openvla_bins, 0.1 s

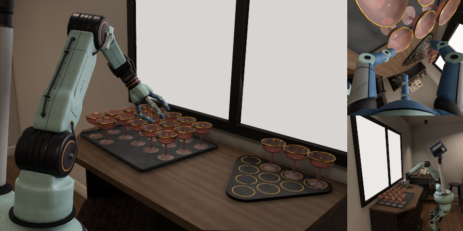R -65 4 1410, 59 80 14, 80 -53 -29, 95, tips 0 -32 147, 58 34 147, -58 33 147. Base. Camera 581, 2 -96 -28

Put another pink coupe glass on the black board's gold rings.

118 135 133 129 129 129 170 128 128 128 128 128 128 128 128 128 128 128 128
